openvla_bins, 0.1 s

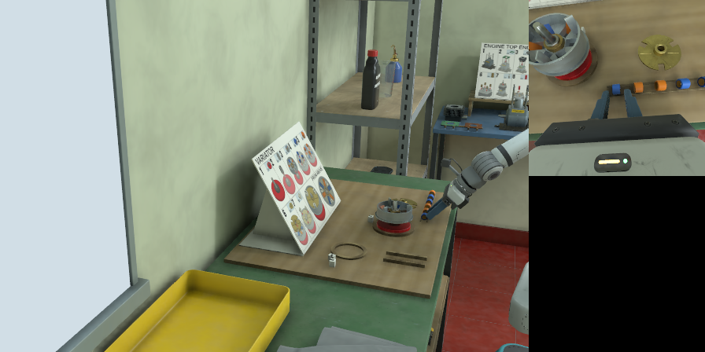R 517 115 1928, -60 64 47, 35 -31 88, 27. Base. Camera 799, 0 -94 -34

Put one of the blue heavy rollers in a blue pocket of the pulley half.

128 129 128 128 128 128 63 128 128 128
